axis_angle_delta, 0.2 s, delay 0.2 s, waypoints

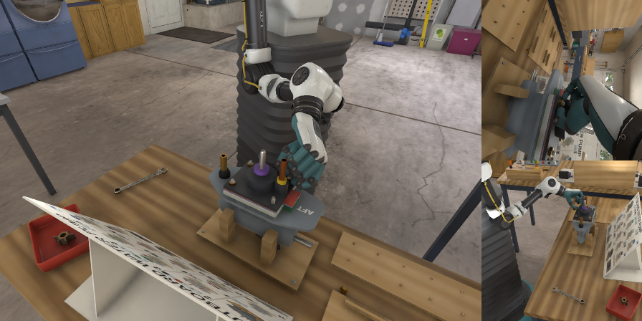R 464 -357 196, 3 -72 -70, 100 4 0, 7, tips 17 31 106, 18 62 106, 7 43 70, -10 40 62, -21 40 56. Base. Camera 781 -631 562, -70 38 -61, 47 88 1

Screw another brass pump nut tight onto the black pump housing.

position: 0.4 0.0 0.2; rotation: 0.00 -0.01 1.00 26.5; gripper: 0.7; thumb: 0.0 0.0 0.0; index: 0.0 0.1 0.0; middle: 0.0 0.0 0.3; ring: 0.0 0.0 0.2; little: 0.0 0.0 0.2
base: 0.0 0.0 0.0
